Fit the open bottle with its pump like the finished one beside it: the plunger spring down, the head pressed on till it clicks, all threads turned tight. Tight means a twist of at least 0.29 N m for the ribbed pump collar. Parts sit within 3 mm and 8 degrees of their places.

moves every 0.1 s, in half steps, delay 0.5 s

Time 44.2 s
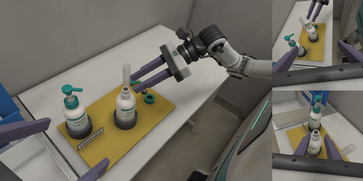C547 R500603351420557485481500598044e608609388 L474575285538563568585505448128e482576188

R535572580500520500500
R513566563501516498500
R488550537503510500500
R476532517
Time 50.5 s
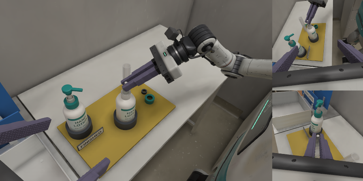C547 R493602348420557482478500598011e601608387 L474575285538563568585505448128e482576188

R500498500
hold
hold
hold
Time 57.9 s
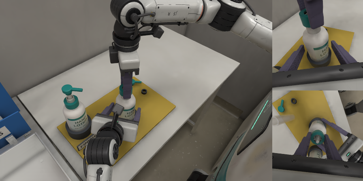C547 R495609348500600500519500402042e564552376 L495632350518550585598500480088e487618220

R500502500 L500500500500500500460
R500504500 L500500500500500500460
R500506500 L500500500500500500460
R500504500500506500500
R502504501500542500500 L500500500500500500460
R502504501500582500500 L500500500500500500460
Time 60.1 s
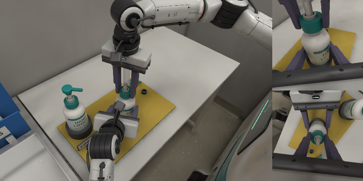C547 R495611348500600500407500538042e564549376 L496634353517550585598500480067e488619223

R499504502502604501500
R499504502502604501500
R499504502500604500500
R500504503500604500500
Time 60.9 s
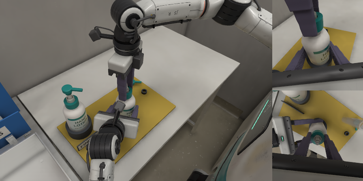C547 R495611348500600500545500589042e565546376 L496634353517550585598500480067e488619223

R500504500501604498500
R499504502500604500500
R500504503500604500500
R500504503501596498500
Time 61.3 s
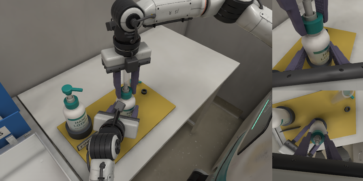C547 R495611348500600499595500532042e565544375 L496634353517550585598500480067e488619223

R500504500501560498500
R500504500501522498500
hold
R500504503500500500500
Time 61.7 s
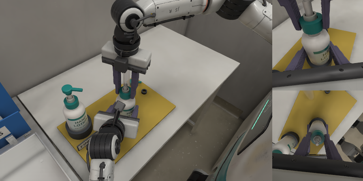C547 R495611348500600500590500456042e565541374 L496634353517550585598500480067e488619223

hold
hold
R500504500501500498513
hold
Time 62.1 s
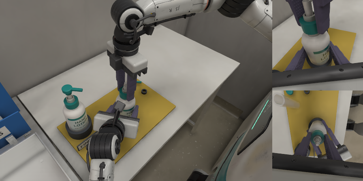C547 R495612348500600500561500421042e565539373 L496634353517550585598500480067e488619223

hold
hold
R500498500500492500500
R500498500500454500500
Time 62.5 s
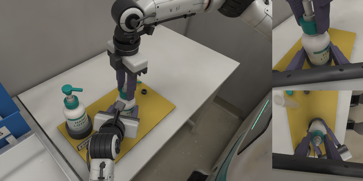C547 R495612348500600499561500420042e566539374 L496634353517550585598500480067e488619223

R500500500500412500500
R500500500500392500500
R500500500500390500500
R500500500500390500500
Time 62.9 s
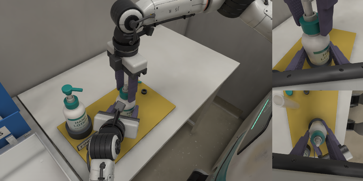C547 R495612348500600500560500420055e565539373 L496634353517550585598500480067e488619223

R500500500500390500500
R500502500500390500500
R500500500500390500500
R500500500500390500500
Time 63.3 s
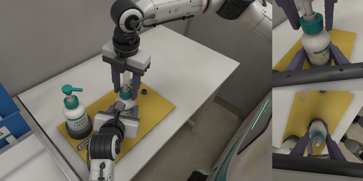C547 R495612348500600500593500463055e565541374 L496634353517550585598500480067e488619223

R500500500500390500500
R500500500500390500500
R500500500500390500500
R500502500500390500500
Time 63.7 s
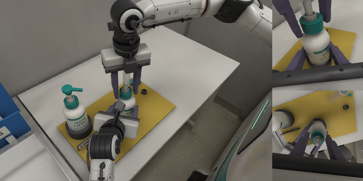C547 R495612348500600500594500534055e565544375 L496634353517550585598500480067e488619223

R500500500500388500500
R499500502500388500500
R500500500498390499500
R500500500498390499500
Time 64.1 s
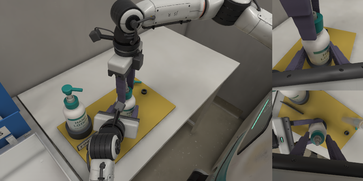C547 R495612348500600500538500592055e565547376 L496634353517550585598500480067e488619223

R500500500500390500500
R500500500502390501500
R500500500500398500500
R500500500500436500500
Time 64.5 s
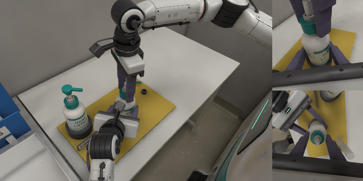C547 R495612348500600500457499590055e565549376 L496634353517550585598500480067e488619223

R500500500500476500500
R500500500
hold
R500502500500502500460
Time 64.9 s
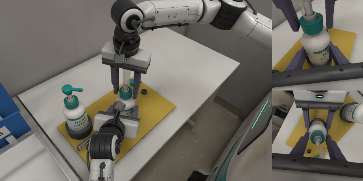C547 R495612348500600500402500519055e564551377 L496634353517550585598500480067e488619223

R500500500500502500460
R500500500500500500460
R500500500500500500460
R500500500500506500490
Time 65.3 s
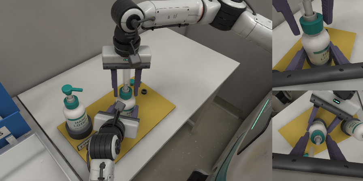C547 R495612348500600500400500490055e564551377 L496634353517550585598500480067e488619223

R500500500500542500490
R500500500500580500490
R500500500500598500500
R500500500500600500500
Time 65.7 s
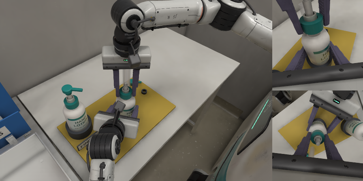C547 R495612348500600500400500491042e564551377 L496634353517550585598500480067e488619223

R500500500500600500500
R500500500500600500500e504484498
R500500500500600500500
R498500499500602500500
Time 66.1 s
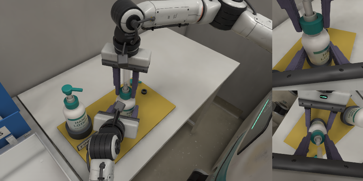C547 R495612348500600500405500530042e564551377 L496634353517550585598500480067e488619223

R499500502500602500500
R499500502500600500500
R499500502502600501500
R499500502502602501500
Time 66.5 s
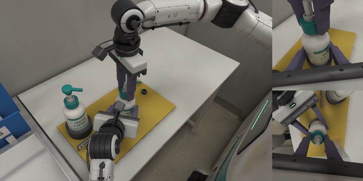C547 R495612348500600500451500587042e565549376 L496634353517550585598500480067e488619223

R499500502500602500500
R499500502500600500500
R499500502502600501500
R499500502502602501500
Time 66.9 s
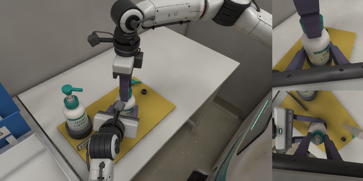C547 R495612348500600500515500599042e565547376 L496634353518550585598500480067e488619223

R499500502500602500500
R500500503500600500500
R500500503500600500500
R500500503501600498500
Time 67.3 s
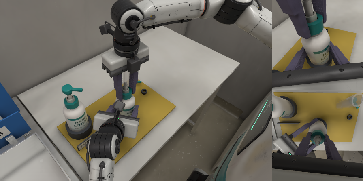C547 R495612348500600499584500554042e565545375 L496634353517550585598500480067e488620223

R500500503501600498500
R500500503503594500500
R502500501502560501500
hold
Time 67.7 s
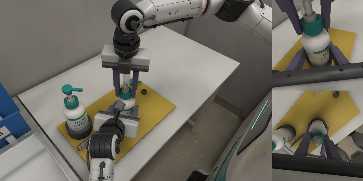C547 R495612348500600499598500481042e565543375 L496634353517550585598500480067e488620223

R499500502501504498500
R499500502
hold
R502500501502500501512
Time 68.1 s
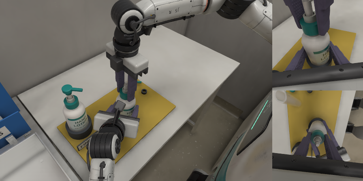C547 R495613348500600500563500422042e565540374 L496634353518550585598500480067e488620223

hold
hold
hold
hold
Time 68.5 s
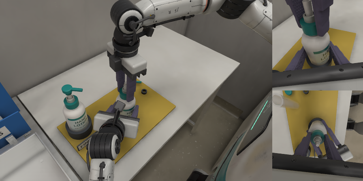C547 R495613348500600500560500420042e565540374 L496634353518550585598500480067e488620223

hold
R500500500500492500500
R500500500500456500500
R500500500500420500500
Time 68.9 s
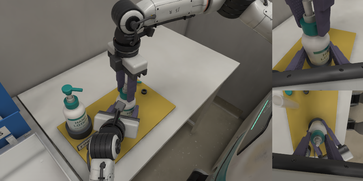C547 R495613348500600500559500420054e566540374 L496634353517550585598500480067e488620223

R500500497500402500500
R498500499500400500500
R500500500501400498500
R500500500500400500500
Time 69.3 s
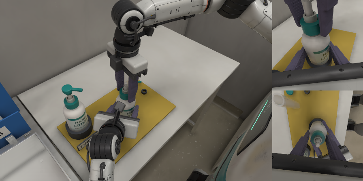C547 R495613348500600500565500424054e566540374 L496634353517550585598500480067e488620223

R500502500500398500500
R500500503500398500500
R500500500500400500500
R500500500500400500500
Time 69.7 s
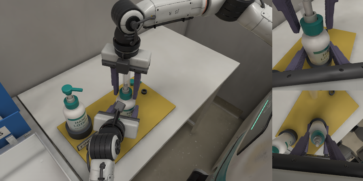C547 R495612348500600500599500485054e565543375 L496634353517550585598500480067e488620223

R500500500500398500500
R500500500500398500500
R500500500500400500500
R500500500500400500500
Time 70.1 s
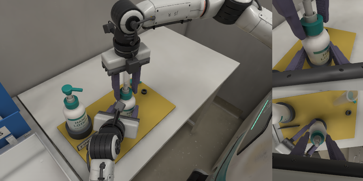C547 R495613348500600500582500558054e565545376 L496634353517550585598500480067e488620223

R500500500500400500500
R500500500500400500500
R500500500500398500500
R500500500500398500500
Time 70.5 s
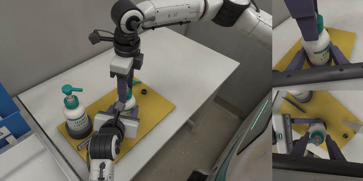C547 R495613348500600500519500598054e565548376 L496634353517550585598500480067e488620223

R500500500500400500500
R500500500500406500500
R500500500500440500500
hold
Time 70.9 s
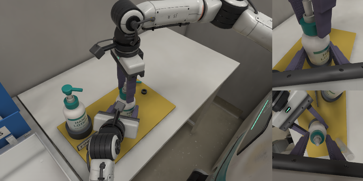C547 R495612348500600500447500585054e564549376 L496634353517550585598500480067e488620223

hold
hold
R498500499500500500460
R498500499500500500460
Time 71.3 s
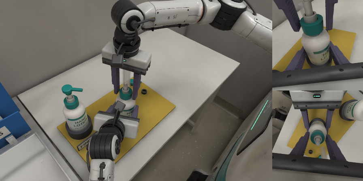C547 R495612348500600500405500530054e564551377 L496634353517550585598500480067e488620223

R500500500500500500460
hold
R500500500500500500460
R500500500500500500490
R500500500500524500490
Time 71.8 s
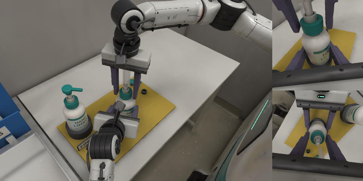C547 R495612348500600500404500526054e564551377 L496634353517550585598500480067e488620223

R500502500500566500490
R500502500500596500500e501486498
R500502500500604500500
R500502500500606500500
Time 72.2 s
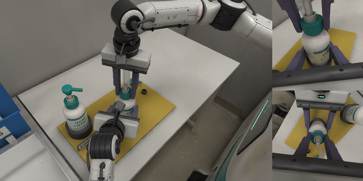C547 R495612348500600500404500526042e564551377 L496634353517550585598500480067e488620223

R499502502500606500500
R499502502500606500500
R499502502500606500500
R499502502500606500500
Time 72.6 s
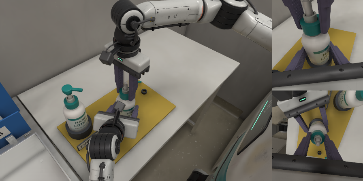C547 R495613348500600500429500571042e564550376 L496634353517550585598500480067e488619223

R499502502500604500500
R499502502502604501500
R499502502502606501500
R499500502500606500500
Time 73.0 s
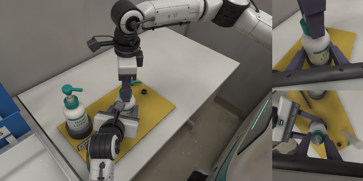C547 R495613348500600500491500600042e565548376 L496634353517550585598500480067e488619223

R499500502500606500500
R499500502500606500500
R499502502502606501500
R500500503503582500500
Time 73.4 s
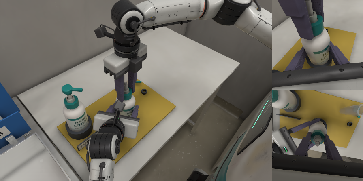C547 R495613348500600500572500570042e565546376 L496634353517550585598500480067e488619223

R500500503500540500500
hold
hold
hold
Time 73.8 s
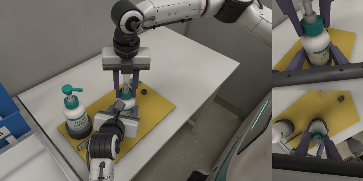C547 R495613348500600499600500508042e565544375 L496634353517550585598500480067e488619223

R499500502503530500500
R499500502503556500500
R499500502500542500500
R500500503500516500500
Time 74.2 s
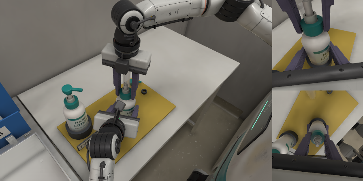C547 R495613348500600499595500470042e565543375 L496634353517550585598500480067e488619223

hold
hold
R500500500502530501500
R500500500502556501500
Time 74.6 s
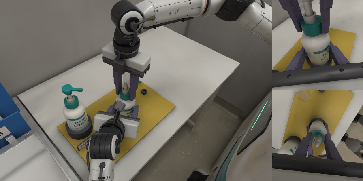C547 R495613348500600500585500448042e565542375 L496634353518550585598500480067e488619223

R500500503500542500500
R500500503500516500500
hold
hold
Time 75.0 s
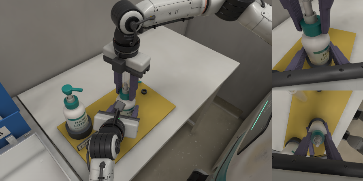C547 R495613348500600500582500443042e565542375 L496634353518550585598500480067e488619223

R499500502501498498512
hold
hold
R502500501502500501500
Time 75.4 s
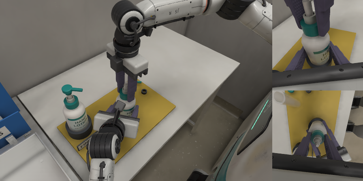C547 R495613348500600499565500424042e565541374 L496634353517550585598500480067e488619223

R501500498502492501500
R500500500500454500500
R498500499500412500500
R500500500500394500500
